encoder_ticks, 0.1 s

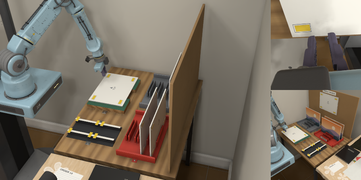R joints -67 51 -15 114 41 9 7, 360 391 85, 19 8 -98, 11 -99 -6, 20. Torso joints 581. Base. Camera 1090 -1111 1181, -27 75 -60, 95 31 -4
1291,2629,1874,3351,2511,2149,2132,20,581,0,0,2048

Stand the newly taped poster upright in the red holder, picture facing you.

1362,2590,1985,3453,2547,1906,2148,20,581,0,0,2048
